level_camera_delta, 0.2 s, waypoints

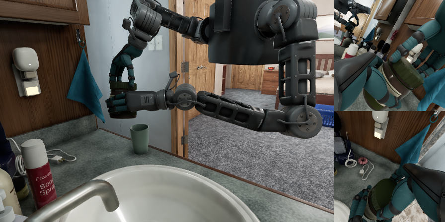R -157 103 667, -2 97 -26, -79 14 60, 83, tips 16 -2 125, 21 95 126, 4 97 125, -13 92 121. L -155 167 656, -67 35 65, 74 21 64, 86, tips 15 1 125, 21 -102 125, 4 -97 125, -13 -99 122. Base. Camera 371, -1 29 96, 100 2 0

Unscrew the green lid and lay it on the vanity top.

R502499501502455512485t498543496i499477500m501487500r500495500 L499500499500500500486t502454495i499513504m500513499r500507501 B500500500
